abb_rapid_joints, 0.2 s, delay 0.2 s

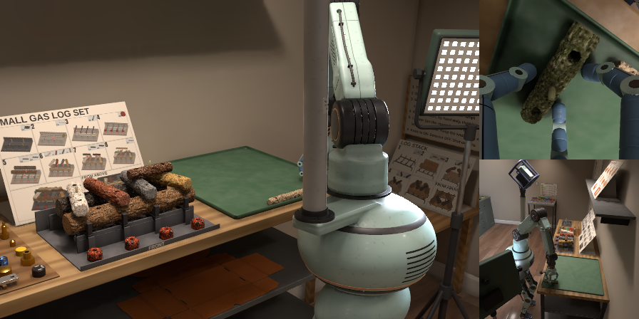R joints 36 35 119 7 22 -132, 335 -255 24, 0 0 -100, 0 100 0, 57, tips 0 -37 147, 31 18 146, -31 18 146. Torso joints 317. Base. Camera -848 1095 636, 73 -62 -30, -64 -77 3
MoveAbsJ [36.3,35.3,119.2,6.8,22.3,-132.4], vmax, fine, tool0;
g_MoveTo 56.7;
Set_thumb [0.0,-36.8,146.6];
Set_index [31.1,18.0,146.2];
Set_middle [-31.3,18.2,146.1];
Set_torso [316.7];
Set_base [0.0,0.0,0.0];

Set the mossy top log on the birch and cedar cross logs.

MoveAbsJ [36.3,35.6,119.2,6.9,21.9,-132.5], vmax, fine, tool0;
g_MoveTo 36.3;
Set_thumb [0.0,-24.8,146.7];
Set_index [21.2,12.0,146.2];
Set_middle [-22.3,12.2,146.1];
